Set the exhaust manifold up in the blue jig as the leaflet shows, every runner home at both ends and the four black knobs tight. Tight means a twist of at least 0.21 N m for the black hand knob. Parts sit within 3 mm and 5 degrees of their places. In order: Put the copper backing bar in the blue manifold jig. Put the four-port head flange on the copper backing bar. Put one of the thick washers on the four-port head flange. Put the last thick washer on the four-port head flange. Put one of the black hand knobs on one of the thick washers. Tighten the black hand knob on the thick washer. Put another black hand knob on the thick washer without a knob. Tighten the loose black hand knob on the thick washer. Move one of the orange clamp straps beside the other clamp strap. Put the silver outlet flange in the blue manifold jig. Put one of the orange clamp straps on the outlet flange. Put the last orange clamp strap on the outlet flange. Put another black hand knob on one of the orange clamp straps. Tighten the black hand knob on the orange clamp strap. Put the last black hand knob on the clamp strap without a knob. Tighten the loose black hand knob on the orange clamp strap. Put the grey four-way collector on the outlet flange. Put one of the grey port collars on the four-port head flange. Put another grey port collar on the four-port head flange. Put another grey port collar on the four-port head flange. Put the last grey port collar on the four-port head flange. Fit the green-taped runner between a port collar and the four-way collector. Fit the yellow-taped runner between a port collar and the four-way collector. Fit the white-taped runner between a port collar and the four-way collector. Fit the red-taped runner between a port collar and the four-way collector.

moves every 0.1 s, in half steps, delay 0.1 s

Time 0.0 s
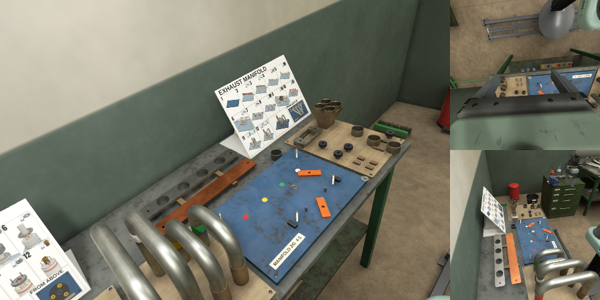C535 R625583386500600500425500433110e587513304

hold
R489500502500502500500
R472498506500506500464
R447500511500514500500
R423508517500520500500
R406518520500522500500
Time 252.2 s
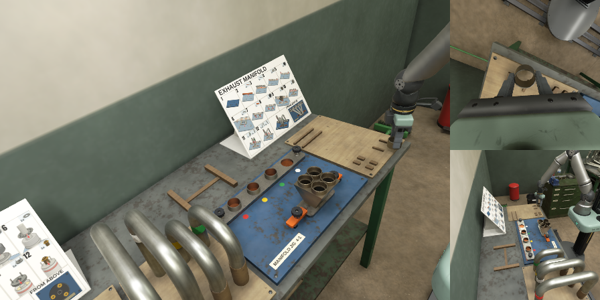C535 R628657451501600500471500404043e645528398

hold
hold
R485494497
R466488494
R440484485
R420482477498500499500
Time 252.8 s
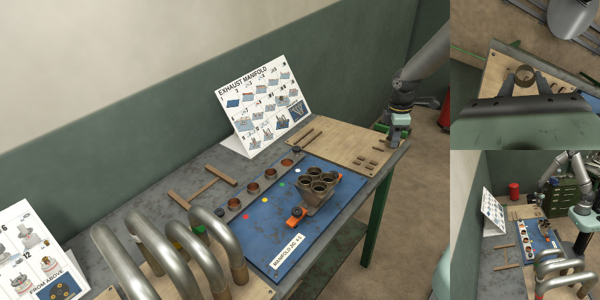C535 R625656451501600500471500404043e643527397

R408482469497500498500
R403484466
R401488465498500499500
R401490465497500498500
R400492466
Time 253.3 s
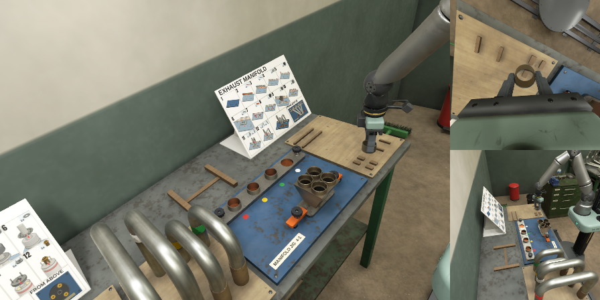C535 R600652443502600499471499404043e631525393

R401494469498500499500
R399494472498500499500
R397496479498500499500
R397500483498500499500
R397502490496500500500
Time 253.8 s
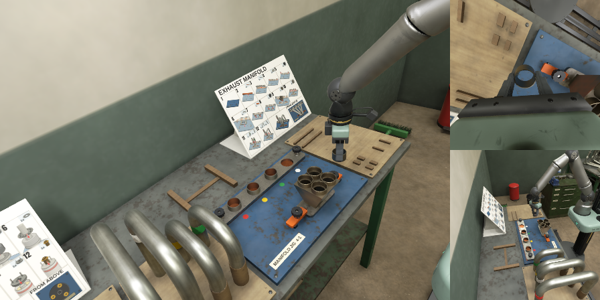C535 R572650435504600496470498405043e618529393

R396504502
R398506515498500499500e445548529
R404510531
R414514544498500499500
R435514549
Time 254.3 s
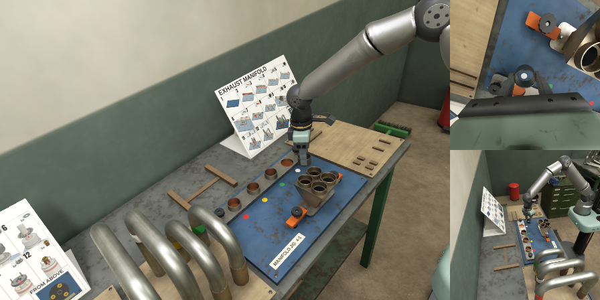C535 R544651438506600494470496405043e602541400

R456512545500500500500
R479514529
R493518510
hold
R500502500
